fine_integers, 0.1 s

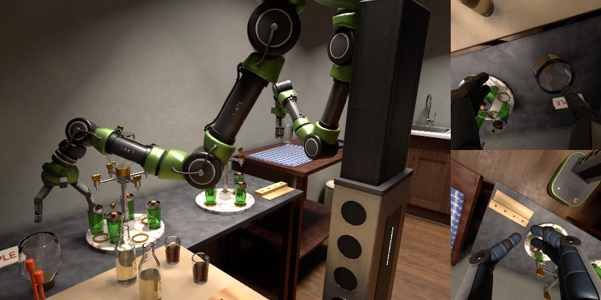R 475 -397 335, 0 0 -100, -58 82 0, 15, tips 0 -16 145, 12 16 147, -12 15 147. L 497 590 225, 1 -3 -100, 31 95 -3, 118, tips 0 68 145, 12 -67 146, -12 -67 147. Base. Camera -383 845 608, 68 -69 -23, -71 -71 2
47461,-39658,33526,9536,-29906,-14,1466,0,-1618,14544,1152,1571,14692,-1151,1545,14677,49654,59013,22460,4979,30878,-452,11819,0,6819,14545,1151,-6728,14636,-1152,-6691,14702,0,0,0

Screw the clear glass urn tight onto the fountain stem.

47459,-39649,33525,9533,-29900,-29,1440,0,-1599,14538,1151,1512,14701,-1151,1556,14673,52143,63961,19447,3233,31235,-121,11831,0,6818,14548,1151,-6756,14699,-1151,-6686,14708,-7,5,1
